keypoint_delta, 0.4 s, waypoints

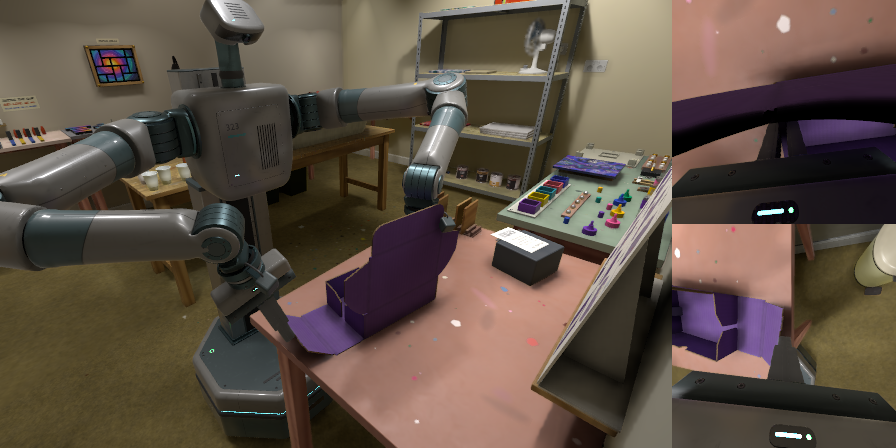R -110 477 490, 27 95 18, -78 33 -53, 0. L 175 510 685, 0 100 0, -82 0 -57, 10. Base. Camera 524, -1 45 89, 100 3 0

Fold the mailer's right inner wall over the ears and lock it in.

R512509506526484518521493515 L497517497509500507493500496 B500500500
